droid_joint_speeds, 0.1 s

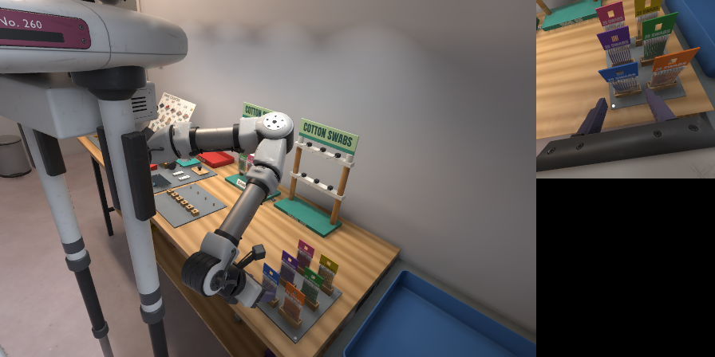R joints 56 104 118 127 107 103 14, 254 -384 864, 68 -20 -71, -28 -96 0, 66. Torso joints 660. Base. Camera -168 -572 1404, 81 37 -45, 46 -88 10

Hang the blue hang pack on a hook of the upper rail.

[0.01, 0.00, 0.00, -0.01, 0.00, 0.00, 0.00, 0.40, -0.001, 0.000, 0.000, 0.00]
